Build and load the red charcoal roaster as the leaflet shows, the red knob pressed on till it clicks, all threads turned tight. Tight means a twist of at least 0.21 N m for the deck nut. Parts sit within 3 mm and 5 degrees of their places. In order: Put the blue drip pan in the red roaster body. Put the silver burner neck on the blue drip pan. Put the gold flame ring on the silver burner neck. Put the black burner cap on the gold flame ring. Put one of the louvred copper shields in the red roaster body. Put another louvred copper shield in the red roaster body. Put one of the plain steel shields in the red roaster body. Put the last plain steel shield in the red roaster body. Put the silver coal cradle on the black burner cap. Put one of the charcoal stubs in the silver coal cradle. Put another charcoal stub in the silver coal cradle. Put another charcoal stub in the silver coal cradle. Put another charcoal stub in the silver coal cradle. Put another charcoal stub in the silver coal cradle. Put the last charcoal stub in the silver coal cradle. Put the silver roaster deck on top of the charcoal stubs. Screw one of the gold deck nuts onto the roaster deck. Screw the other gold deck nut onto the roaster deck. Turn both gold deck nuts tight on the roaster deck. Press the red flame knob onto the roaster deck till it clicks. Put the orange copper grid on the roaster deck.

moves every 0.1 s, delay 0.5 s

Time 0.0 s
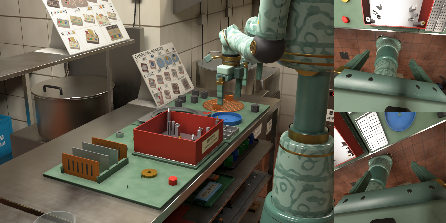C519 R586621690499600500563500578110e643559645 L554620623500600499562501578110e570558553

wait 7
L498500503501502500500
L494501507503505500500e481500500
L488502509504509499500e466498499
L481504508503511499500e454494499
L473505504503511498500e444488499
L463507495501510498500e436481496
L451507483498508498500e431473493
L437506472496503498500e430465491
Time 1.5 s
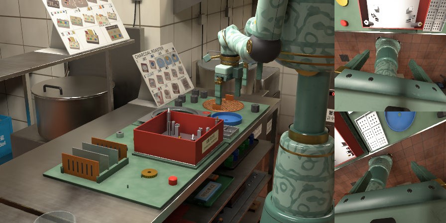C519 R586621690499600500563500578110e643559645 L553620625500600502566499575110e567558553

L424501462495497498500e432457487
L414494455495491499500e438452483
L411487451496487500500e447450480
L414480451498483501500e457451478
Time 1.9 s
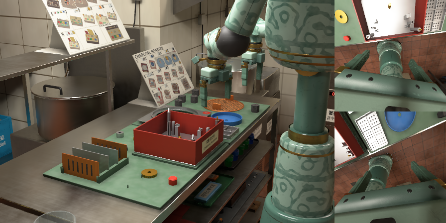C519 R586621690499600500563500578110e643559645 L540622625502600504576496564110e545554553

L423476454500482502500e467455478
L435476459501483502500e477462480
L451479468501486502500e485471484
L468485479501490502500e491481490
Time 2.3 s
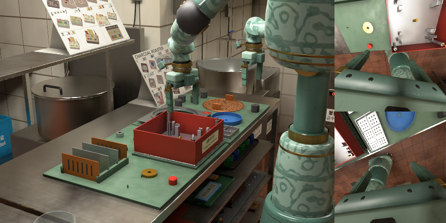C519 R586621690500600500563500578110e643559645 L508622610503600498572499569110e518538548

L485493490e496491495
L495497497
L500499500500500500500
hold
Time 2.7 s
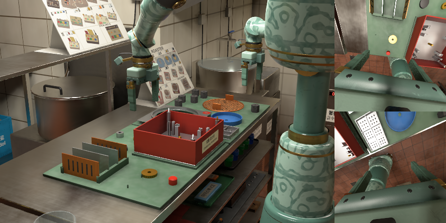C519 R586621690499600500563500578110e643559645 L478612592501600499553500585110e503519539

hold
hold
hold
R497499499500499501500
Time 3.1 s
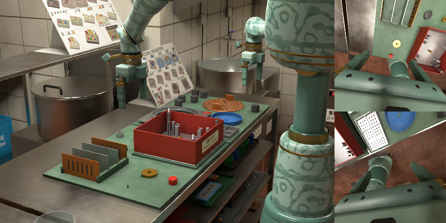C519 R586621690500600500563500578110e643559645 L472610588500600500548500588110e501514536

R488498497499498502500e497499505
R477497494498495504500e493498511
R466495491497493506500e490496516
R458494487496491507500e487494520
R454493483496489507500e484492525
R455494481495488506500e483489530
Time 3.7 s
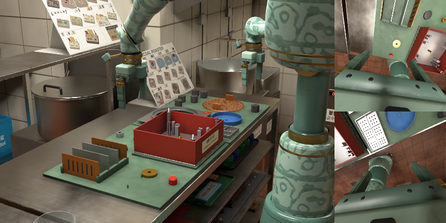C519 R586621690499600500562501578110e643559645 L472610588500600500548500588110e501514536

R460495482494488505500e481486533
R467496485494489503500e481482535
R477499492494492501500e481479537
R488502502495495498500e483476538
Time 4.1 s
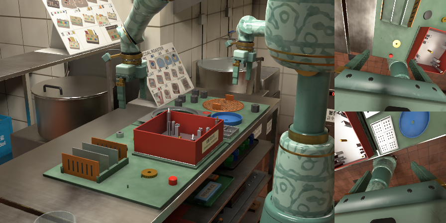C519 R573619687492600496555508583110e639557651 L472610588500600500548500588110e501514536

R498503514497498495500e484473537
R506503527499502494500e486470536
R513502540501506494500e490468535
R518500551503510494500e492468532
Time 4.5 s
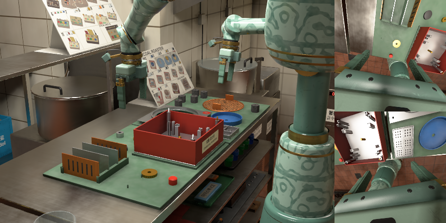C519 R556617680487598487539517590110e631552664 L472610588500600500548500588110e501514536

R520496559504513494500e494469528
R521491562506514495500e496470525
R522487562507514496500e499472522 L500500499
R520485558507514498500e500475518
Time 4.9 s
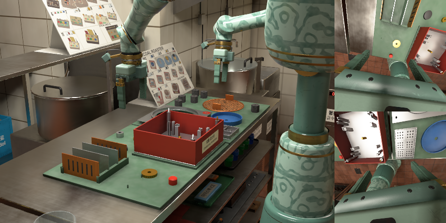C519 R553618684493598483537519591110e624541679 L472610588500600500548500588110e501514536

R518485551506512499500e501479514
R515486542505510500500e501484510
R511489530504507500500e501489507
R506493517503504500500e501493504
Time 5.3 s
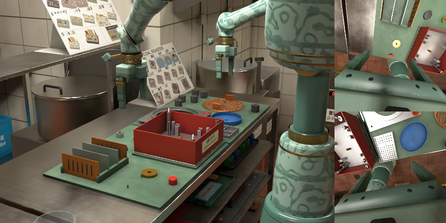C519 R561617707499599489554510584110e622528691 L472610588500600500548500588110e501514536

hold
R501499501
hold
hold
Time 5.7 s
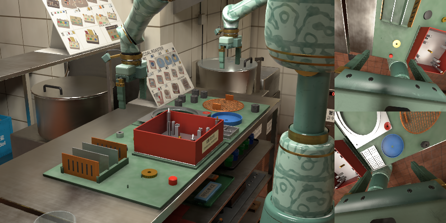C519 R569611729500600497568502573110e622519698 L472610588500600500548500588110e501514536

hold
hold
hold
L500499500
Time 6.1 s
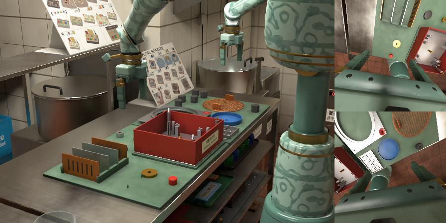C519 R571610734500600500570500571110e622517699 L472610588500600500548500588110e501514536

Re502501503 Le499501499
hold
R501499500e504502504 Le498502497
Re505502505 Le498502496
Re505503505 L501500499e498504495
Re505503505 Le498504495
Re505504505 Le498504495
Re506505506 Le497505495
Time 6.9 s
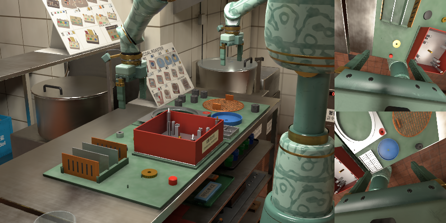C519 R571610734500600500570500571110e623518699 L472610588500600500548500588110e501514536

R500499500e506505506 Le497506495
Re506506506 L501499500e497506495
Re506506506 Le498506494
Re507507506 Le498508494
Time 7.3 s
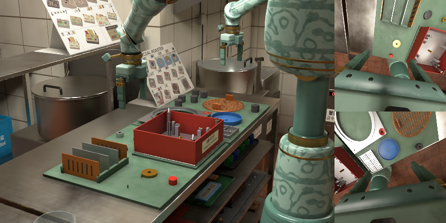C519 R571610734500600500570500571110e625519701 L472610588500600500548500588110e500516534

Re507507506 Le498508494
R501499500e507508505 L500499499e498508494
Re506508505 Le498509494
Re506509505 Le498510494
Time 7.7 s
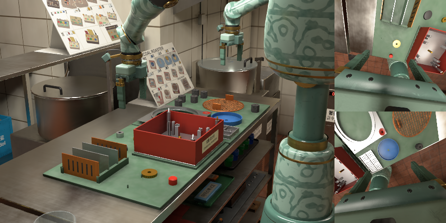C519 R571610734500600500570500571110e627521704 L472610588500600500548500588110e499518532

Re506510505 Le498510495
Re506509505 Le498509495
Re505510505 Le498510495
R500499500e505510504 Le498511495
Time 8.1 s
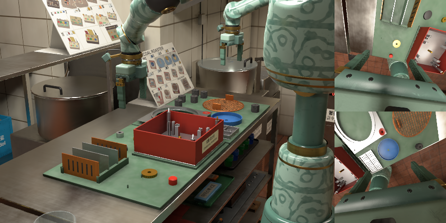C519 R571610733500600500570500571110e630524706 L472610588500600500548500588110e498521529

Re505510504 Le499511495
Re504510504 L500499500e499511496
Re504511503 Le499511496
Re504510503 Le499510497
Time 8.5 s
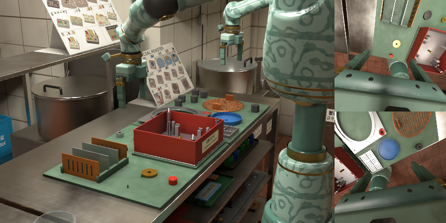C519 R571609734500600500570500571110e633528708 L472609588500600500548500588110e497525527

Re503509503 Le499510497
Re503509503 Le499511497
Re503510503 Le499511497
Re503511503 Le499511497
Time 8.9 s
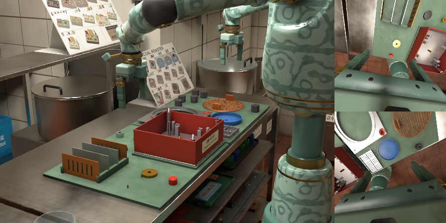C519 R571609733500600500570500571110e635532710 L472609588500600500548500588110e496530525

Re503511503 Le499512497
Re503512503 Le499512497
Re503512503 Le499513497
Re502513502 L500500499e499514497
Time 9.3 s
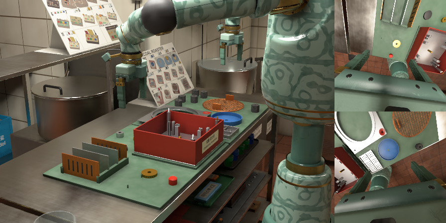C519 R571609734500600500570500571110e637536711 L472609588500600500548500588110e496534523

Re502511502 Le499512498
Re502511502 Le499511499
Re501511502 Le499511499
R500500500500501500500e501510502 L500499500e499510499
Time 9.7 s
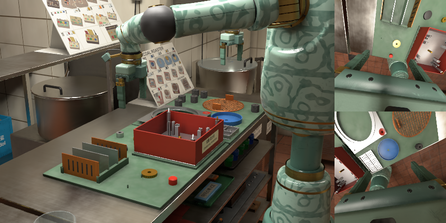C519 R571609734500600500570500571110e639540712 L472609588500600500548500588110e495539522

Re501510502 Le499511499
Re501511502 Le499512499
Re501511502 Le499512500
Re500511502 Le499512500
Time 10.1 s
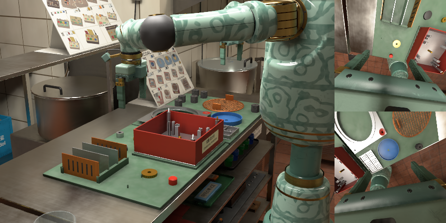C519 R571609733500600500570500571110e640545713 L472609588500600500548500588110e495544520

Re500510502 Le499511500
Re500510502 Le499511500
Re500510502 Le498511500
Re500512502 L500500500e498512500
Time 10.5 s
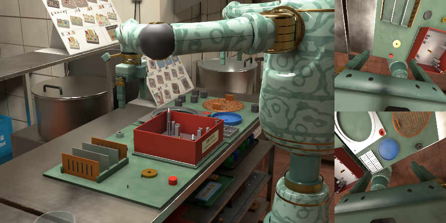C519 R571609734500600500571500570110e640550714 L472609588500600500548500588110e495549520

Re500513502 Le498514501
Re499512502 Le498513501
Re499512502 Le498513501
Re499512502 Le498512501
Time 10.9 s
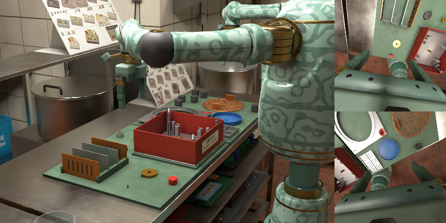C519 R571609734500600500571500571110e641554714 L472609588500600500548500588110e494553519

Re499510502 Le499511502
R500500500e499509501 L500500499e498509501
Re499508501 Le498509501
Re499507502 Le498508501
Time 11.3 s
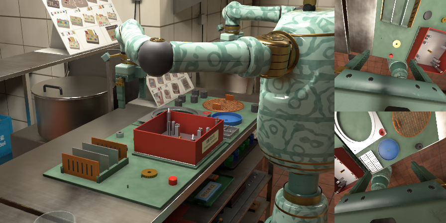C519 R571609734500600500571500571110e641559715 L472609588500600500548500588110e494559519

R501501500e499507501 Le498508502
Re499507501 Le499507502
Re499505501 Le499505502
Re499505501 L501501500e499505502
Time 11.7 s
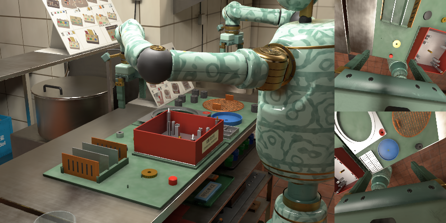C519 R571609734500600500571500571110e640563716 L472609588500600500548499588110e493563520

Re499504501 Le499504502
Re499504501 Le499504502
Re499503500 Le499503502
hold
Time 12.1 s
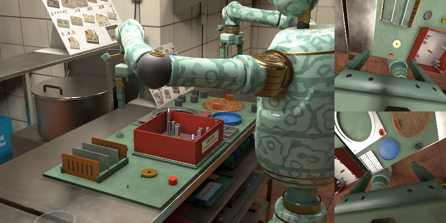C519 R571609734500600500571500571110e640566716 L472609588500600501548499588110e492566520

hold
L500500499
hold
hold
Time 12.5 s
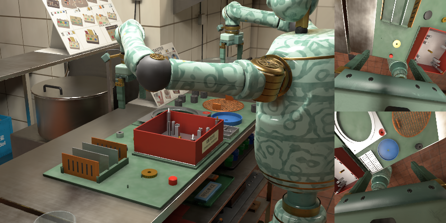C519 R571609734500600500571500571110e640568717 L472610588500600500548499588110e492568520

hold
R500502500e499502500 L500502500e499502502
R500508500e499507501 L500507500499500500500e499506501
R500516500e499514502 L500515500e498513501
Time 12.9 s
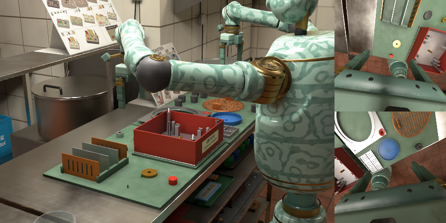C519 R571609734500600500571500571110e640568717 L472609588500600500548499588110e492569520

R500523500e500522504 L500523501e497521500
R500528501500500499500e500526505 L499528501e496526499
R500529500e500526505 L500529500e496526499
R500527500e500524504 L500527499e497526499
R501524499e501523504 L501524499e496524499
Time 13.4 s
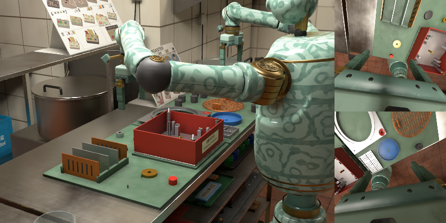C519 R571611734500600500571500571110e640569717 L472611588500600500548500588110e492570520

R501517500e501519504 L501517500e497519499
R501515500e501518504 L501515499e497519499
R501513499500500501500e501518504 L501513499e497519499
L501507499e498512499
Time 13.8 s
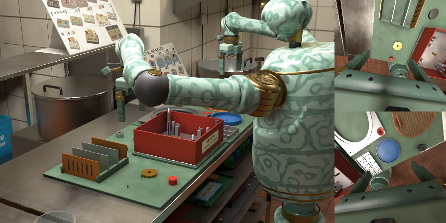C519 R570622734501600500571500571110e640579719 L471622589500600500548500588110e490580520

R501500499
hold
hold
hold
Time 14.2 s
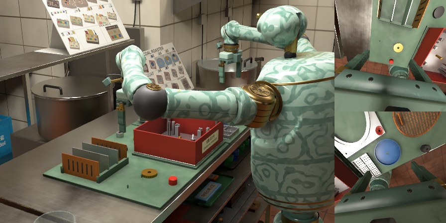C519 R571631734501600500571500571110e640588720 L472630588500600500548500588110e489589520

R496506496500499500460
R492512490500498500460
R486521482500497500460
R480529477500496500460
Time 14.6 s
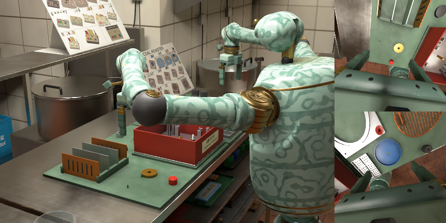C519 R571632733500600500571500571110e641590721 L472632588500600500548500588110e489591520

R477535474500495500460
R477538473500494500482
R481539477500495500500
R486539484
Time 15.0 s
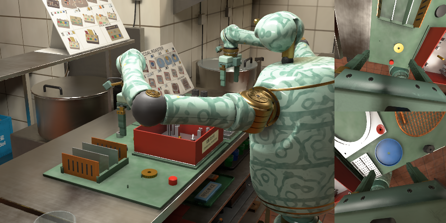C519 R569634732500600500570500572071e640591721 L472632588500600500548500588110e489591520

R493534491500499501500
R497528495500499501500
R499520498
R500513499
